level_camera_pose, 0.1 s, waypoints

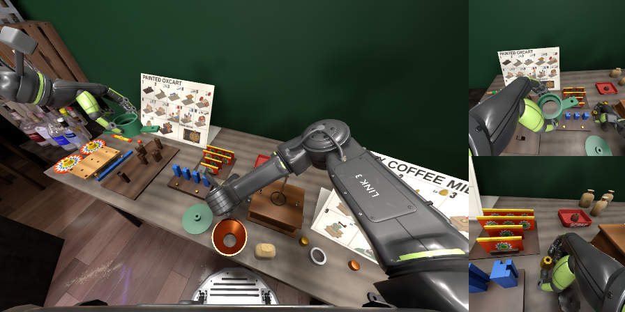R -33 555 354, -32 87 36, 74 -1 68, 21, tips 17 21 106, 17 72 108, 6 44 74, -10 41 66, -22 39 60. L -286 237 348, 49 87 -1, -2 0 -100, 52, tips 15 -12 124, 24 -80 125, 6 -80 125, -10 -43 56, -22 -42 51. Base. Head 0 47. Camera 559, 0 73 69, 100 0 0
R492639339468587536574499568021t500500500i500500500m500500500r500500500l500500500 L429559337549587499498500400052t500500500i500500500m500500500r500500500l500500500 B500500500 E500500

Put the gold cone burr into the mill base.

R492639339467587536574500568009t501509500i501491500r500500499 L429559337549587499499500400038t503471494i499516497m500513497r500501500 E498499
